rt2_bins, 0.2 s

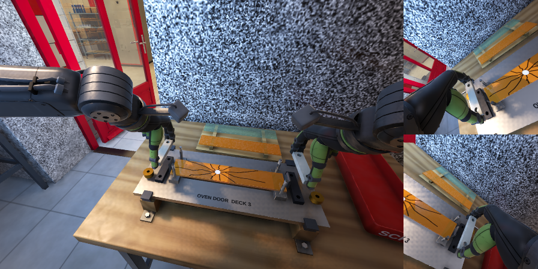R 406 -167 149, 1 1 -100, 100 1 1, 87, tips 15 -3 125, 24 99 126, 6 98 126, -10 42 56, -22 42 51. L 408 178 138, -1 0 -100, -100 1 1, 87, tips 14 4 125, 23 -98 126, 6 -98 125, -10 -42 56, -22 -42 51. Base. Camera 107 16 430, 79 15 -59, 18 -98 0

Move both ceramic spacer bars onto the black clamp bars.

0 128 125 116 128 128 128 63 128 128 128 128 128 128 128 128 128 128 128 128 128 128 128 127 131 103 128 128 128 64 128 128 128 128 128 128 128 128 128 128 128 128 128 128 128 128 128 128
